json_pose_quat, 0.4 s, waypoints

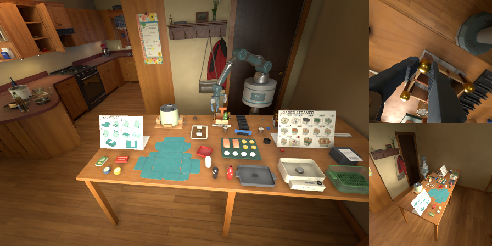R 499 -400 886, -1 0 -100, -44 90 1, 27. Base. Camera 2005 -75 1730, -76 -36 -55, -39 92 -7
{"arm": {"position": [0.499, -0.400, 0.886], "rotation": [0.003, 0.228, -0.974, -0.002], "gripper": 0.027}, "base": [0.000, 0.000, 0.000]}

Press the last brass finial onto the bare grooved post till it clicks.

{"arm": {"position": [0.499, -0.399, 0.884], "rotation": [0.002, 0.227, -0.974, -0.001], "gripper": 0.000}}
